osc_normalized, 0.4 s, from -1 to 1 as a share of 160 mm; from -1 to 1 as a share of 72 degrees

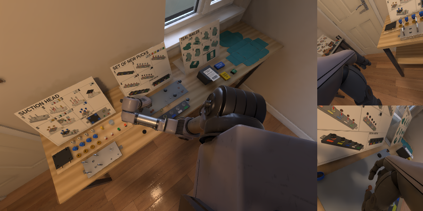R 366 -403 75, -7 9 -99, -31 -95 -6, 15, tips 15 25 109, 23 66 110, 5 44 74, -11 40 66, -27 37 59. L 320 310 187, 0 0 -100, -100 0 0, 96, tips 15 12 123, 26 -105 124, 5 -106 125, -16 -106 122, -40 -102 103. Base. Camera 176 -61 865, 11 -43 -89, -97 -25 0

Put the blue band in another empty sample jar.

[0.314, -0.020, -0.034, 0.013, 0.032, -0.081, 0.72, 0.001, 0.005, -0.007, 0.003, -0.008, 0.000, 0.000, -0.008, 0.001, 0.000, -0.006, -0.001, 0.000, 0.000, 0.000, 0.000, 0.000, 0.000, 0.000, 0.000, 0.000, -1.00, 0.000, 0.000, 0.000, 0.000, 0.000, 0.000, 0.000, 0.000, 0.000, 0.000, 0.000, 0.000, 0.000, 0.000, 0.000, 0.000, 0.000, 0.000]
